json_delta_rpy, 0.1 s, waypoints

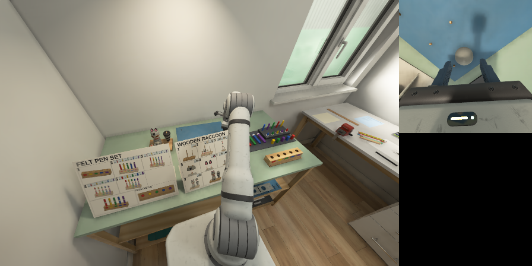R 658 -293 69, 0 0 -100, 76 -65 0, 59. Base. Camera 2 124 755, 70 -23 -68, -31 -95 0

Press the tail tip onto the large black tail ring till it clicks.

{"arm": {"position": {"x": 0.5, "y": 0.3, "z": 0.7}, "rotation": {"roll": 0.5, "pitch": 0.0, "yaw": -0.2}}, "base": {"forward": 0.1, "left": 0.0, "turn_left": 0.0}}
